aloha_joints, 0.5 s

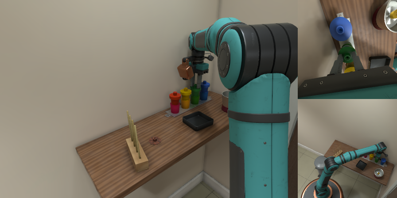R joints 45 17 82 0 81 -130, 603 -540 112, 0 1 -100, -100 9 0, 29. Base. Camera 93 217 458, 69 -58 -42, -66 -75 -6
[0.784, 0.290, 1.430, 0.006, 1.420, -2.269, 0.27, 0.000, 0.000, 0.000]

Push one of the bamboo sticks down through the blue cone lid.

[0.776, 0.275, 1.405, 0.002, 1.458, -2.273, 0.27, 0.000, 0.000, 0.000]
